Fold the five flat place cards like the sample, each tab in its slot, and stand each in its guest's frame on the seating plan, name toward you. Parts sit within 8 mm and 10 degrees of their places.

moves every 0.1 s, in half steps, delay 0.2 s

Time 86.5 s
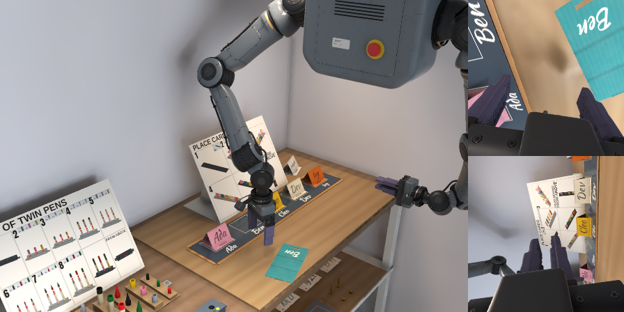C525 R625706643424500565500600500016e667639565 L523735600500600501545500411094e486613644

L544500505499590501500
L547502507500592500500e539528537
L546504509500590500500
L544504510500590500500
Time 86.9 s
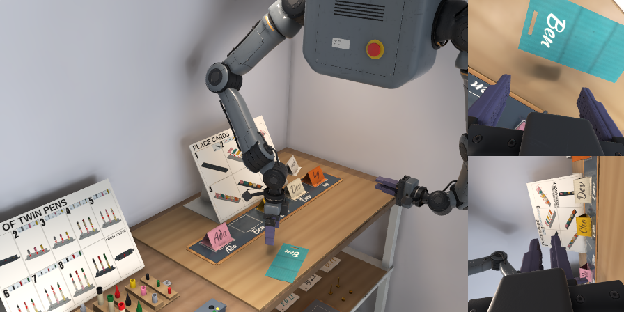C525 R625706643424500565500600500016e667639565 L533734601500600500477500403094e492618650

L544504507500590500500
L543508509500590500500
L542510510499590501500
L539512513499590501500
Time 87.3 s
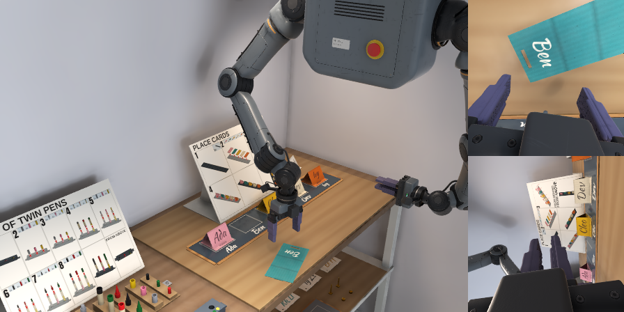C525 R625706643424500565500600500016e667639565 L544735603500600500415500448094e502624658

L535512512500588500500e555516538
L526512510500574500500e549512533
R500500500 L518512510500558500500
L510510507500538500500
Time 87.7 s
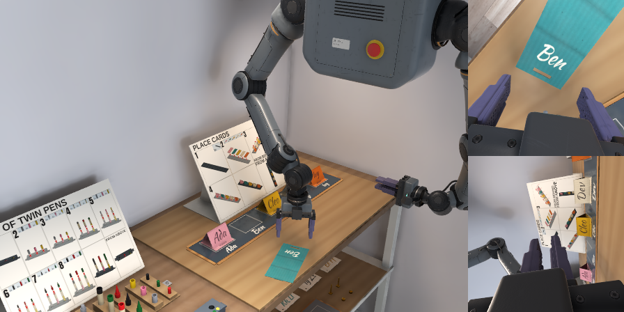C525 R625706643424500565500600500016e667639564 L552738606500600500401500513094e513628666

L506506503500522500500
L501502501499510501500
hold
hold
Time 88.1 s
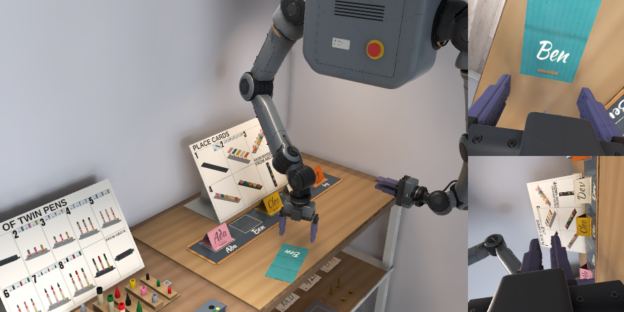C525 R625706643424500565500600500016e667639565 L554740607500600500408500538094e519630669

hold
hold
L499516499
L497532495
L497536495
